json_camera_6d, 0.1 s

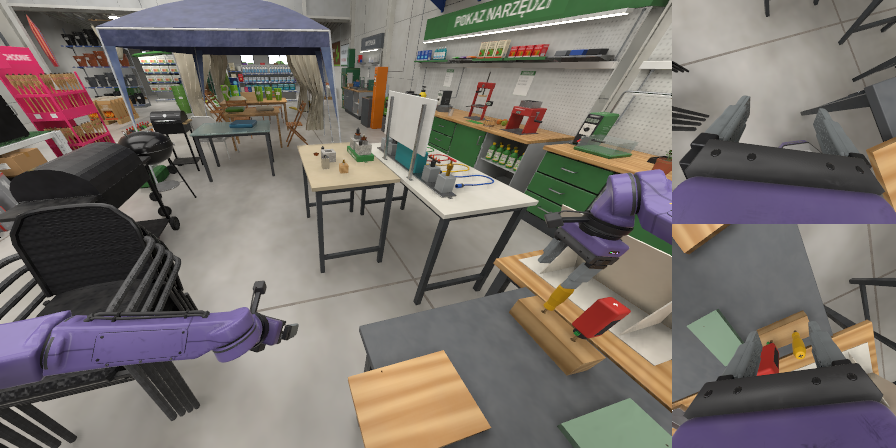R 528 111 533, -6 79 61, 4 -61 79, 66. L -159 272 605, 14 35 93, 97 15 -20, 90. Base. Head 0 35. Camera 671, 0 -82 -58
{"right": {"position": [0.528, 0.111, 0.533], "rotation": [-0.998, -0.066, -0.006, 0.036, -0.610, 0.792], "gripper": 0.066}, "left": {"position": [-0.159, 0.272, 0.605], "rotation": [0.211, -0.926, 0.314, 0.967, 0.151, -0.205], "gripper": 0.090}, "base": [0.000, 0.000, 0.000], "head": [0.003, 0.616]}

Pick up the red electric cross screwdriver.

{"right": {"position": [0.529, 0.111, 0.532], "rotation": [-0.998, -0.064, -0.010, 0.031, -0.613, 0.789], "gripper": 0.066}, "left": {"position": [-0.159, 0.272, 0.605], "rotation": [0.211, -0.926, 0.314, 0.967, 0.151, -0.205], "gripper": 0.090}, "base": [0.000, 0.000, 0.000], "head": [0.003, 0.616]}
